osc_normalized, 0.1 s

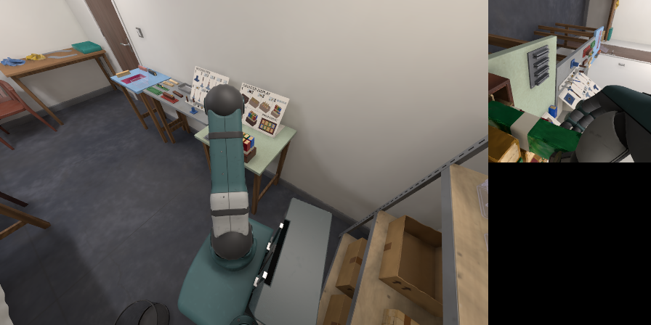R 359 -574 217, -19 -80 -57, 98 -21 -4, 25, tips 15 27 124, 23 67 125, 7 66 125. Base. Head -64 50. Camera -26 104 855, 28 -58 -77, -90 -44 0

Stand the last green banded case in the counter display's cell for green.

[0.000, -0.001, -0.022, 0.000, 0.000, 0.000, 0.80, 0.000, 0.000, 0.000, 0.000, 0.000, 0.000, 0.000, 0.000, 0.000, 0.000, 0.000, 0.000, 0.000, 0.000]
